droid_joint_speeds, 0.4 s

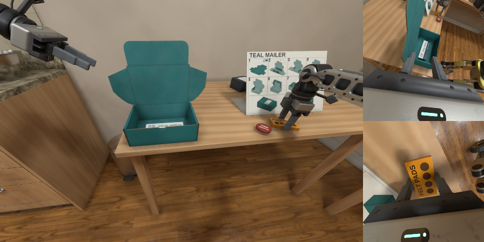R joints 100 61 -103 57 -84 89 -73, 496 -513 797, 0 0 -100, -93 36 0, 55. L joints 96 42 -58 56 125 -97 -54, 543 215 1047, 8 -81 -58, -99 -11 3, 41. Torso joints 231. Base. Head -7 36. Camera 127 -11 1120, 80 -10 -59, -12 -99 0

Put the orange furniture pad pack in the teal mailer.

[0.28, -0.04, 0.00, 0.15, 0.01, 0.26, 0.14, 0.53, 0.00, 0.00, 0.00, 0.00, 0.00, 0.00, 0.00, 0.63, 0.000, 0.000, 0.000, 0.000, 0.00, 0.00]
